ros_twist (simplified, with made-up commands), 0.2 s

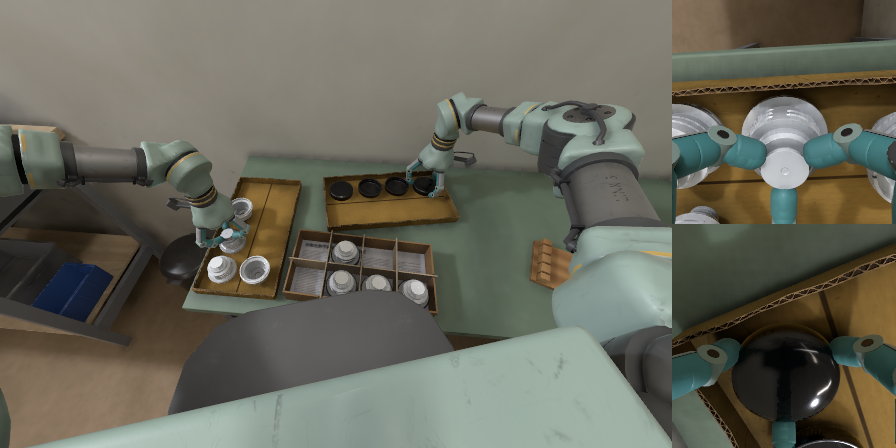R 597 -401 20, 0 0 -100, -54 84 0, 68, tips 0 -41 146, 37 21 146, -37 21 146. L 497 195 42, 0 0 -100, 98 19 0, 27, tips 0 22 131, 18 -10 131, -19 -11 131. Base. Camera 99 -15 591, 57 -11 -82, -19 -98 0

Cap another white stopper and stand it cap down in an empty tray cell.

right_twist: {linear: {x: 0.000, y: 0.000, z: 0.000}, angular: {x: 0.00, y: 0.00, z: 0.00}}
right_gripper: {position: 0.053}
right_thumb: {thumb_x: 0.000, thumb_y: 0.000, thumb_z: 0.000}
right_index: {index_x: 0.000, index_y: 0.000, index_z: 0.000}
right_middle: {middle_x: 0.000, middle_y: 0.000, middle_z: 0.000}
left_twist: {linear: {x: 0.000, y: 0.000, z: 0.000}, angular: {x: 0.00, y: 0.00, z: 0.00}}
left_gripper: {position: 0.012}
left_thumb: {thumb_x: 0.000, thumb_y: 0.000, thumb_z: 0.000}
left_index: {index_x: 0.000, index_y: 0.000, index_z: 0.000}
left_middle: {middle_x: 0.003, middle_y: 0.005, middle_z: -0.005}
cmd_vel: {linear: {x: 0.000, y: 0.000}, angular: {z: 0.00}}
